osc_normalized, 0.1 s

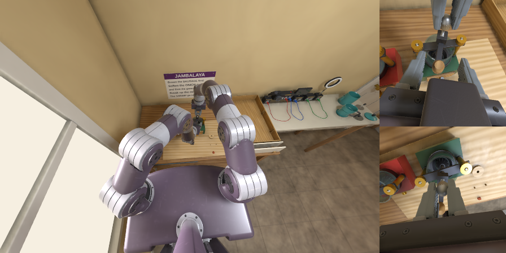R 575 -124 1099, 0 0 -100, -15 -99 0, 20. L 505 -101 1071, 76 -31 -57, -38 -92 0, 60. Base. Camera 13 -8 1844, 52 -5 -85, -10 -100 0

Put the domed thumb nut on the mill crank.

[0.000, 0.000, 0.000, 0.000, 0.000, 0.000, 0.84, 0.005, -0.002, -0.001, 0.000, 0.000, 0.000, -0.28, 0.000, 0.000, 0.000]
